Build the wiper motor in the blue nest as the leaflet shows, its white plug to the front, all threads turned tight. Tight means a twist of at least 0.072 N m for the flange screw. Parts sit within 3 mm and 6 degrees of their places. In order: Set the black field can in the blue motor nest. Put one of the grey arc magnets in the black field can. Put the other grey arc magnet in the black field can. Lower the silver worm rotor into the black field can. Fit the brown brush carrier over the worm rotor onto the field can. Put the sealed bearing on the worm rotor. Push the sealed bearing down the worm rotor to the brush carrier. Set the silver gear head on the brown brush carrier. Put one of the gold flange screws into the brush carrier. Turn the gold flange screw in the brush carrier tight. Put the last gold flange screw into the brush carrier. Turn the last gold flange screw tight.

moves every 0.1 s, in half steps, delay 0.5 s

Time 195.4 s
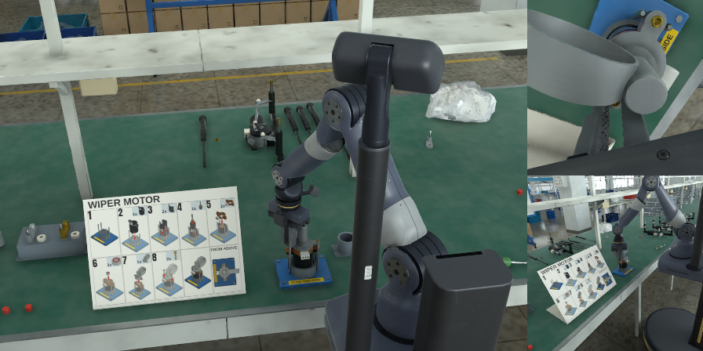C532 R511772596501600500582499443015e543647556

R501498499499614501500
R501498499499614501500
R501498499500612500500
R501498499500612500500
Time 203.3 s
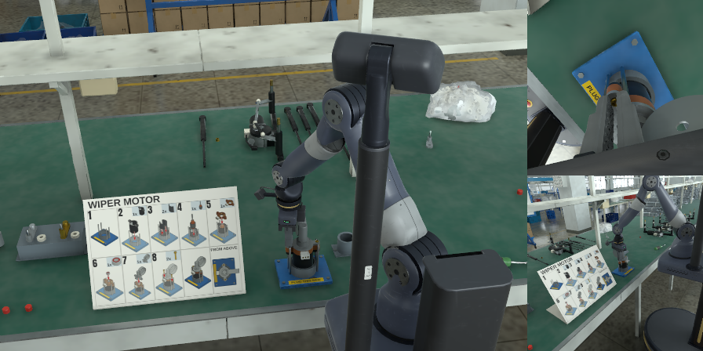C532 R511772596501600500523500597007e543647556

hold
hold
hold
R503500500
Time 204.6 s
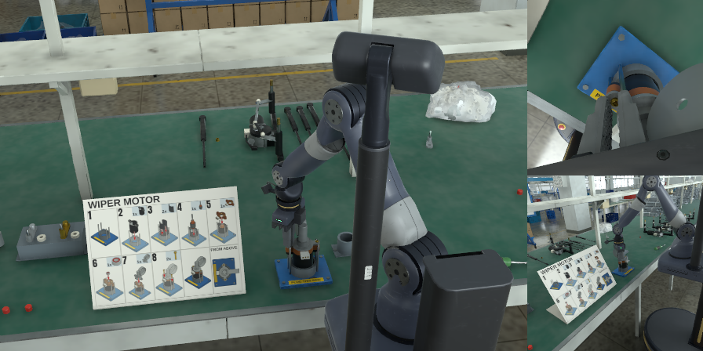C532 R511772596500600500539500592014e543647556

R503500500500392500500
R503498500500392500500
R501498499500392500500
R501498499500392500500
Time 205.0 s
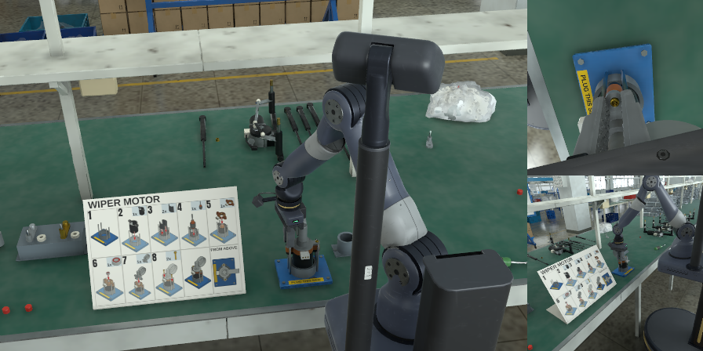C532 R511772596500600500461500592015e543647556

R501500499500392500500
R503498500500392500500
R503498500500390500500
R501498499501392499500
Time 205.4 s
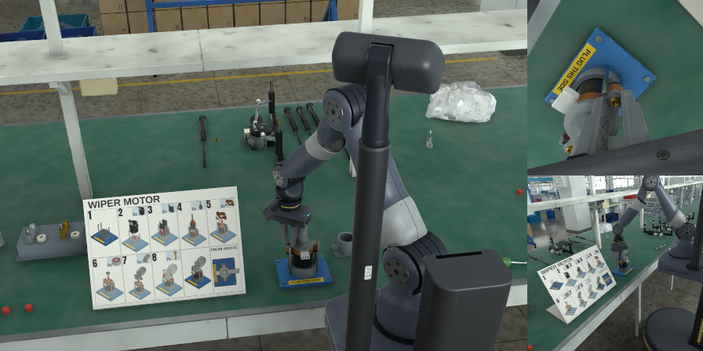C532 R511772596500600500406500535015e543647556

R501500499501392499500
R501500499500392500500
R503498500500392500500
R503498500500392500500
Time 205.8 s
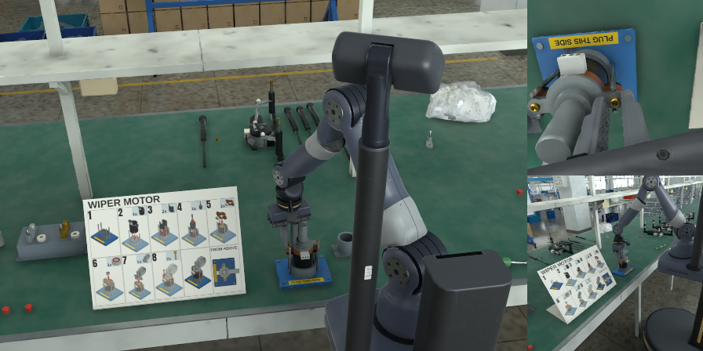C532 R511772596500600500410500457015e543647556

R503498497500390500500
R501500499500394500500
R501498499500392500500
R503498500500392500500
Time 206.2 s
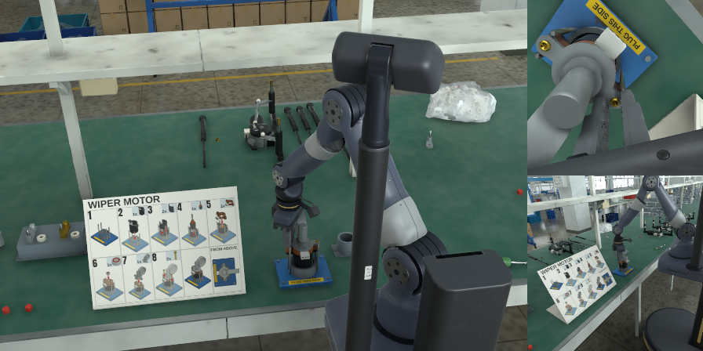C532 R511772596500600500470500405015e543647556

R503498500500390500500
R501500499500392500500
R501500499500394500500
R501498499501392501500
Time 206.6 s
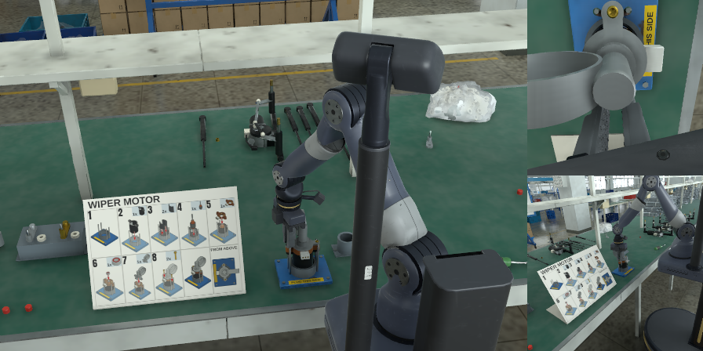C532 R511772596500600500548499412015e543647556

R503498500501398501500
R503498500500436500500
R501500499500476500500
hold
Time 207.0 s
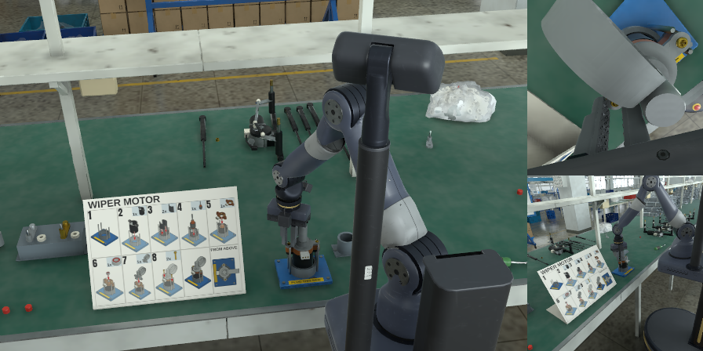C532 R511772596500600499596499474015e543647556

hold
R503498500500546500485
R503498500500590500500
R503498500500608500500
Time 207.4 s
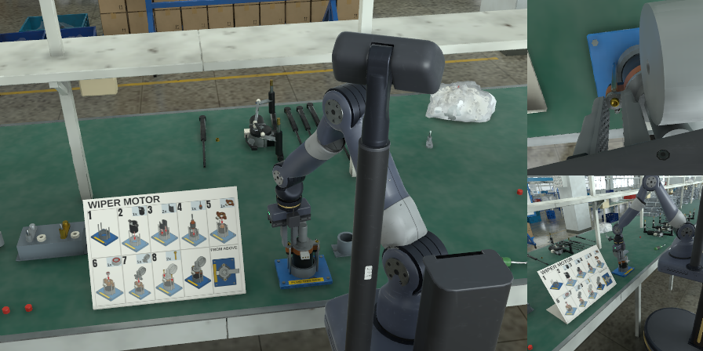C532 R511772596500600500595500532015e543647556

R501498499500608500500
R501498499500606500500
R501498499500608500500
R501498499500608500500
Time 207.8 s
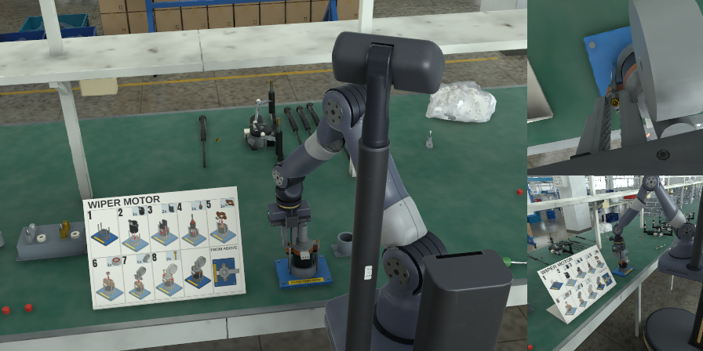C532 R511772596500600500599500510009e543647556

R501498499500608500500
R501498499501608501500
R501498499501608501500
R501498499499610501500
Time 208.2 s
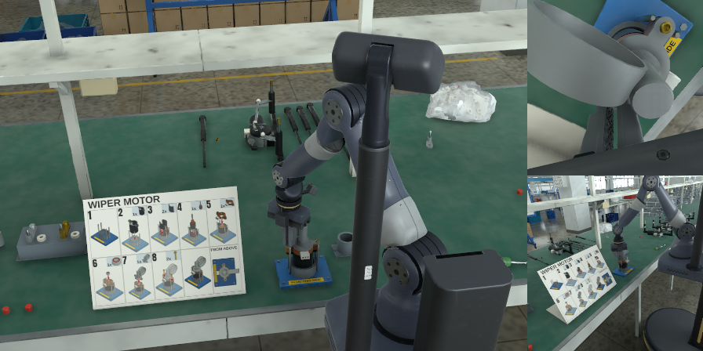C532 R511772596500600500576499435007e543647556

R501498499499608501500
R501498499499606501500
R501498499501608501500
R501498499501610501500
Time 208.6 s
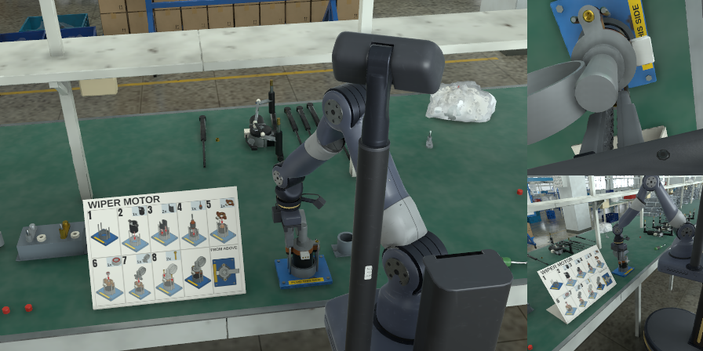C532 R511772596500600500505500400007e543647556

R501498499499610501500
R501498499499608501500
R501498499500606500500
R501498499501608501500
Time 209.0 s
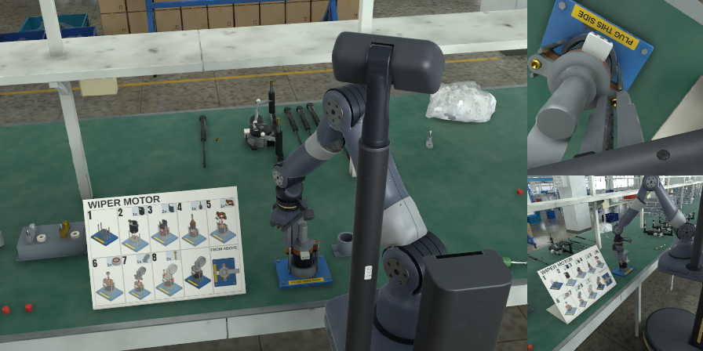C532 R511772596500600500432500427007e543647556

R501498499501608501500
R501498499499608501500
R501498499499604501500
R501498499500580500500
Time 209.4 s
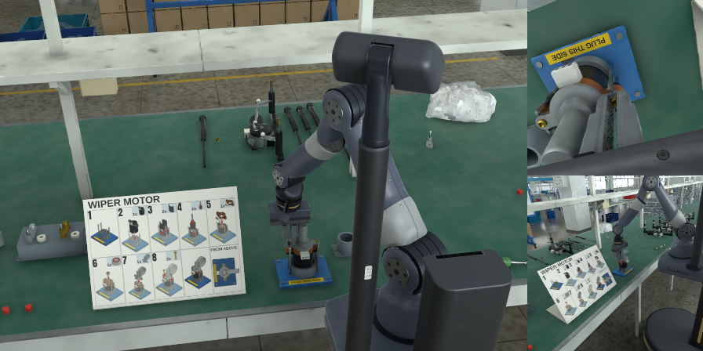C532 R511772596500600500400500499007e543647556

R501498499500488500500
hold
hold
hold
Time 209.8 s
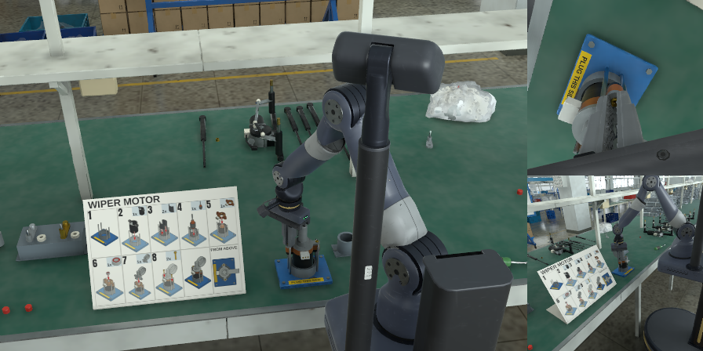C532 R511772596500600500430500571007e543647556

hold
R503498500500514500500
R503498500500530500500
R501498499500536500500
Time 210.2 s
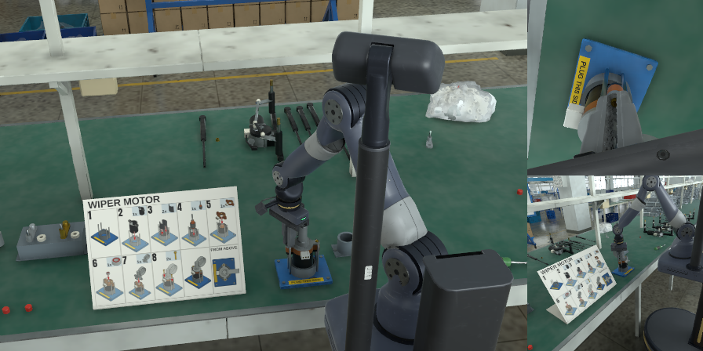C532 R511772596500600500433500574007e543647556

R501498499500536500500
R501498499500536500500
R501498499501538501500
R501498499501538501500
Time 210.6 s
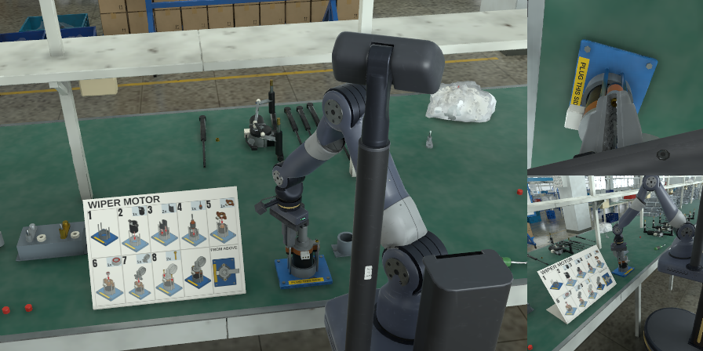C532 R511772596500600500438500579007e543647556

R504498498500536500500
R504498498500536500500
R503498497500536500500
R501498499500536500500
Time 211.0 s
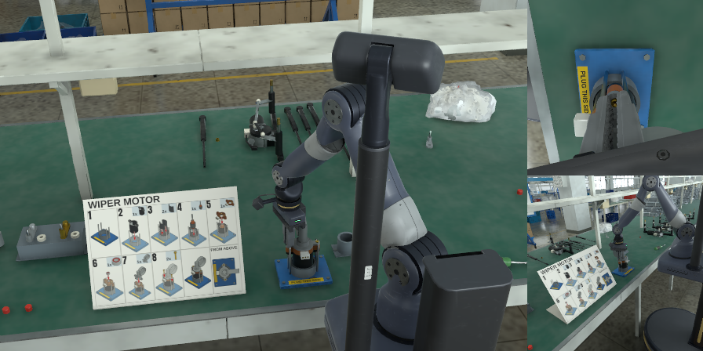C532 R511772596500600500462500592007e543647556

R501498499500536500500
R503498500501536501500
R503498500501536501500
R503498500499536501500
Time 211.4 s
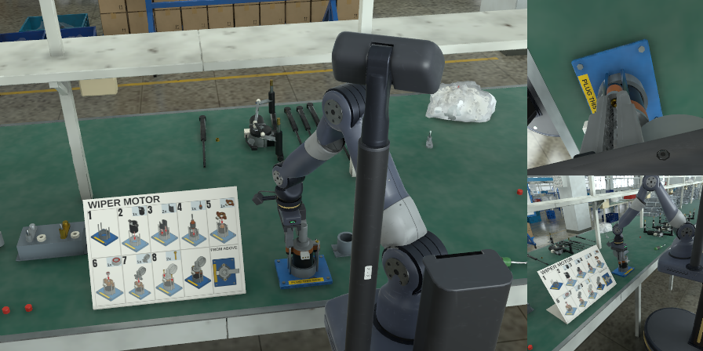C532 R511772596500600500488500599007e543647556

R501498499499536501500
R501498499500536500500
R503498497500536500500
R501498499500536500500
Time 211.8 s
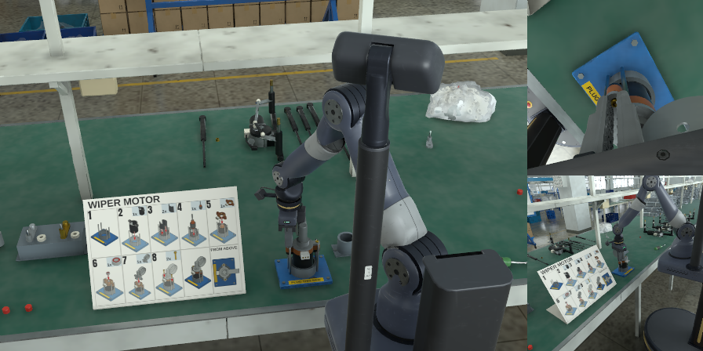C532 R511772596500600500515500599007e543647556

R501498499500534500500
R501498499500522500500
hold
hold
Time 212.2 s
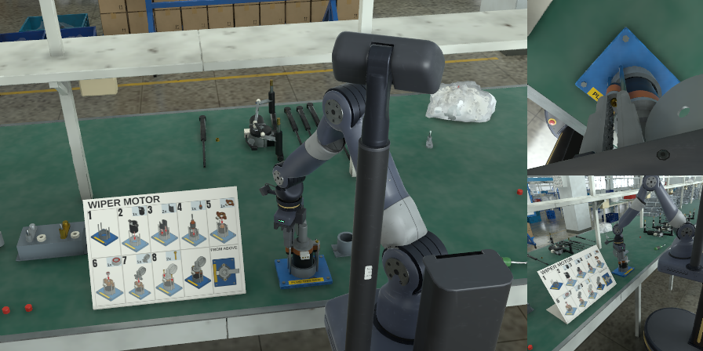C532 R511772596500600500541500591007e543647556

R503498497500500500510
R503498497500500500507
hold
hold
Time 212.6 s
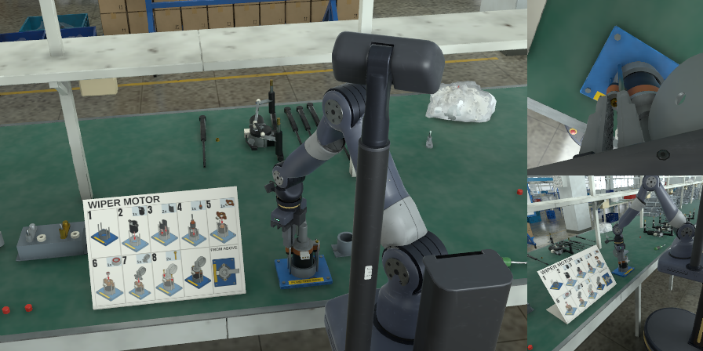C532 R511772596500600500558500581007e543647556

hold
R501486501
R501470501
R501446499
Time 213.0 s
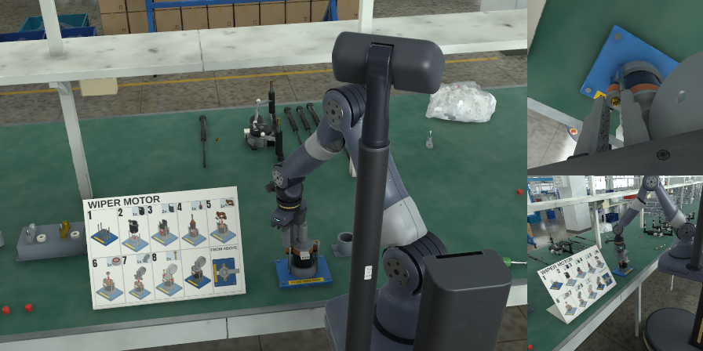C532 R511772596500600500558500581014e543647556

R501428499
R501414499
R504408498501496501500
R513412485504474504500
R521420473510452506500
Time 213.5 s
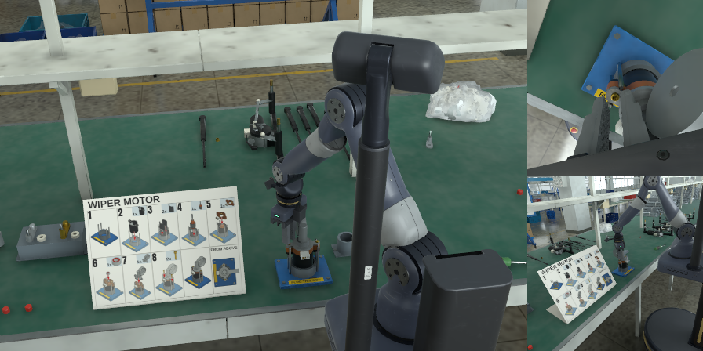C532 R511768596500600500558500581014e544645554

R528440466516436506500
R530460463517428505540
R532472461520426502540
R532476461523426501540
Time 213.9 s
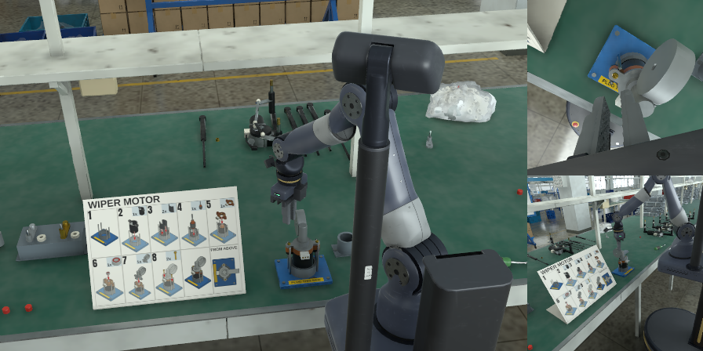C532 R512750595499600501555500583014e551638545

R530478463521430500540
R526480467520436499540
R520484475515452498540
R515490484511470497540
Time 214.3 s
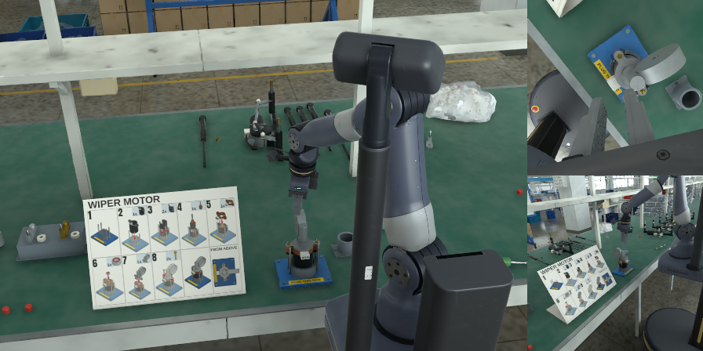C532 R517738588492599511510490599025e563631530

R507496493507486498540
R501498499501496501535
hold
hold
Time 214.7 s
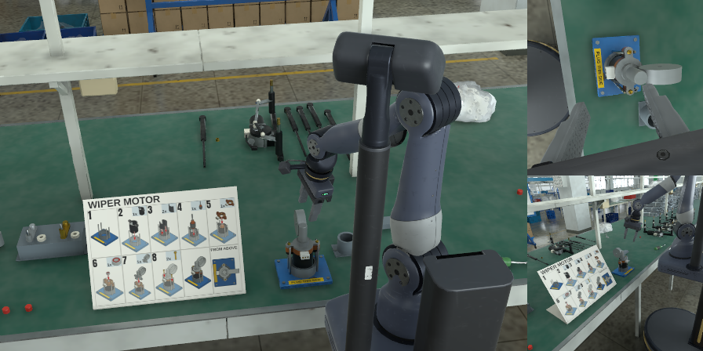C532 R523734580484597520461475589061e574628516

hold
hold
R501500501
hold
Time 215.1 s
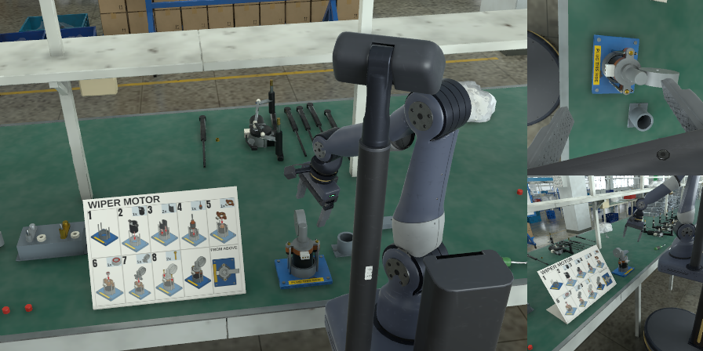C532 R524733579482596523453471583097e577628512

hold
hold
hold
hold
hold
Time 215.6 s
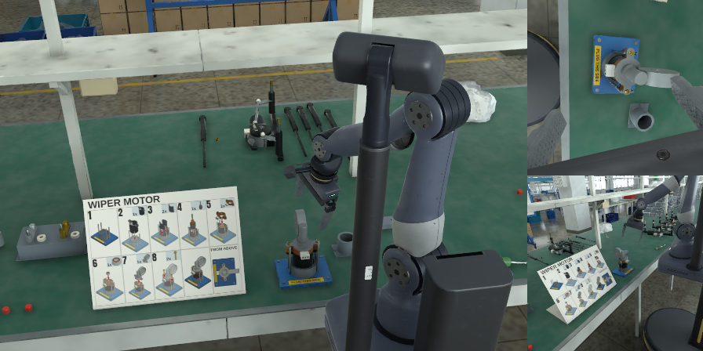C532 R524733579482596522453472584110e577628512

hold
hold
hold
hold
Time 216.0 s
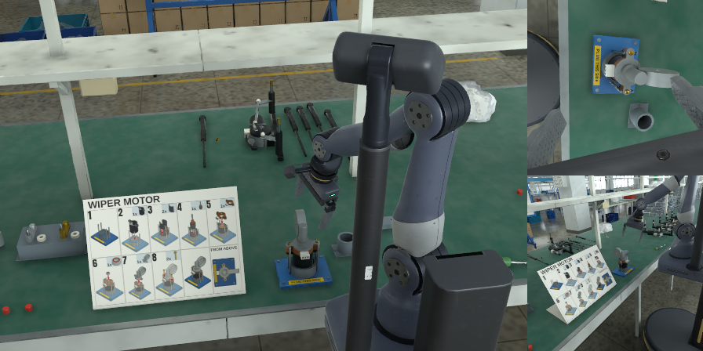C532 R524733579482596522453472584110e577628512

hold
hold
hold
hold
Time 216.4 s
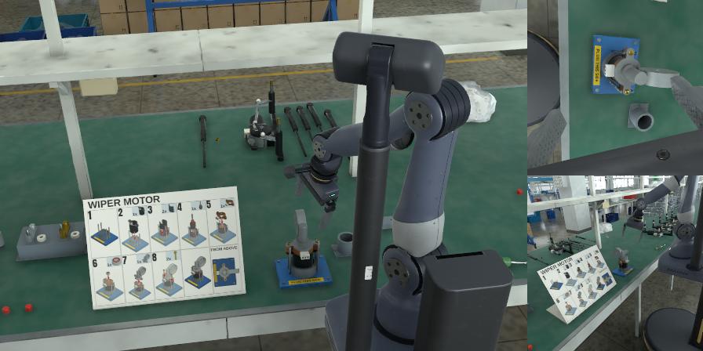C532 R524733579482596522453472584110e577628512

done
